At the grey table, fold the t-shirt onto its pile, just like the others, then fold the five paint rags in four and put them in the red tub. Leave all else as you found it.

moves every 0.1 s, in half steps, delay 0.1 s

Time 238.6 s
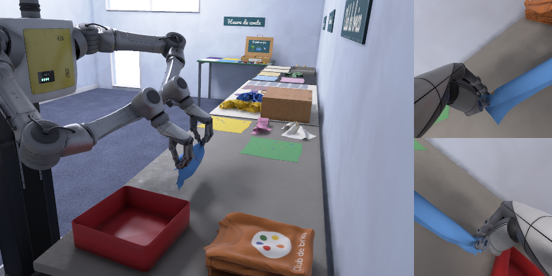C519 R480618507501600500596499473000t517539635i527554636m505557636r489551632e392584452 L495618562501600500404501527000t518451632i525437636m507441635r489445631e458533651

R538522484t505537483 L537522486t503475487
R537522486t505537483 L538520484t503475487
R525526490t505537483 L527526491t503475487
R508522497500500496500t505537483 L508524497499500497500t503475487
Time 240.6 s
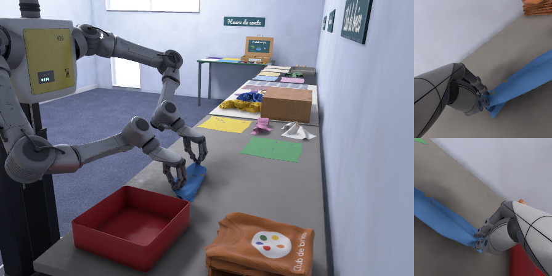C519 R475639509514599495595485473000t517539635i527554636m505557636r489551632e381596454 L490639564514599495405515527000t518451632i525437636m506441635r489445631e453553652

R478510507499500497500t505537483 L479510505t503475487
R478510507t505537483 L478508507499500497500t503475487e497504503
R478508507499500497500t505537483 L478508507t503475487
R479508505t505537483 L478508507t503475487
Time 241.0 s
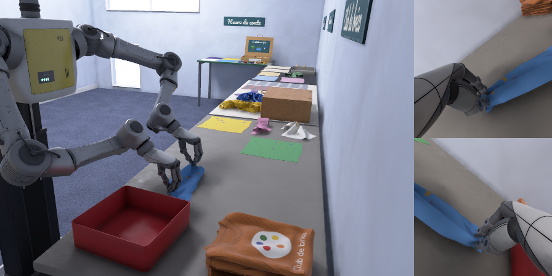C519 R470641510516599495595483474000t517539635i527554636m505557636r489551632e377599454 L485641565516599494405517526000t518451632i525437636m506441635r489445631e451556654

R479510505499500497500t505537483 L479508505501500498500t503475487
R478510507t505537483 L479508505t503475487
R483506504t505537483e495500496 L483506504499500497500t503475487
R491504501501500498500t505537483e501496496 Lt503475487
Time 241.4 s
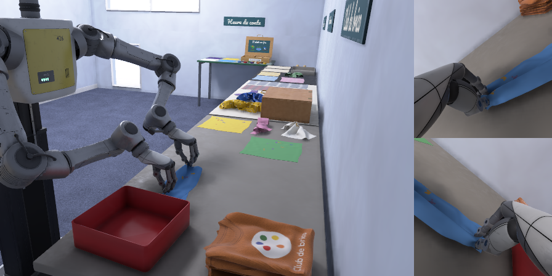C519 R466643512517598494595482474000t517539635i527554636m505557636r489551632e374600455 L481642566517598494405518527000t518451632i525437636m506441635r489445631e450558655

Rt505537483 Lt503475487
R498502499t505537483 L498502499t503475487
Rt505537483 Lt503475487
Rt505537483 Lt503475487
Rt505536484m500488494 Lt502476488
R498500499t502523490i496492496m501497496r500508501 L498500499t500489494i498510495m500501498r500493501
